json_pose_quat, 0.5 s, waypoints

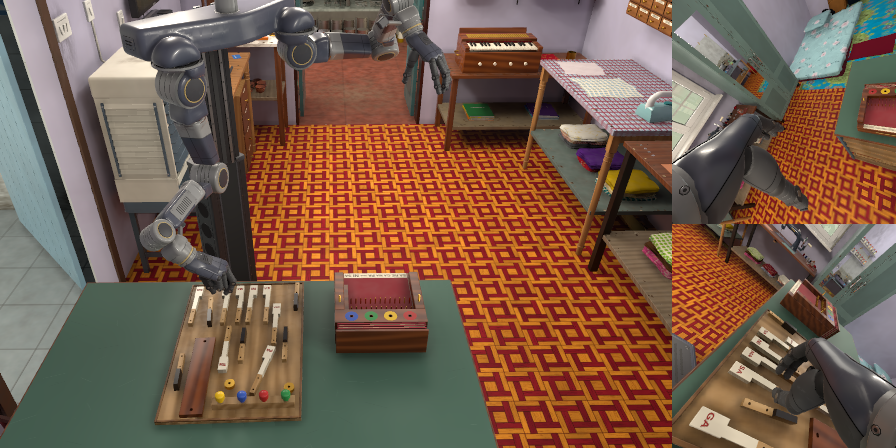R 289 -325 900, 5 5 -100, 72 69 7, 20, tips 15 30 124, 24 64 126, 6 64 125, -10 40 66, -21 39 59. L 484 303 1357, 0 0 -100, -100 0 0, 96, tips 15 12 123, 21 -106 124, 4 -106 125, -13 -107 122, -28 -104 102. Base. Camera 1282 -954 1890, -55 62 -56, 75 67 0
{"right": {"position": [0.289, -0.325, 0.900], "rotation": [0.012, 0.391, 0.920, 0.034], "gripper": 0.020, "thumb": [0.015, 0.030, 0.124], "index": [0.024, 0.064, 0.126], "middle": [0.006, 0.064, 0.125], "ring": [-0.010, 0.040, 0.066], "little": [-0.021, 0.039, 0.059]}, "left": {"position": [0.484, 0.303, 1.357], "rotation": [0.002, 0.707, -0.707, -0.001], "gripper": 0.096, "thumb": [0.015, 0.012, 0.123], "index": [0.021, -0.106, 0.124], "middle": [0.004, -0.106, 0.125], "ring": [-0.013, -0.107, 0.122], "little": [-0.028, -0.104, 0.102]}, "base": [0.000, 0.000, 0.000]}

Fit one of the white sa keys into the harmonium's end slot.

{"right": {"position": [0.286, -0.312, 0.857], "rotation": [0.011, 0.392, 0.919, 0.033], "middle": [0.006, 0.065, 0.125], "ring": [-0.010, 0.040, 0.065], "little": [-0.022, 0.039, 0.059]}, "left": {"position": [0.483, 0.303, 1.357]}}
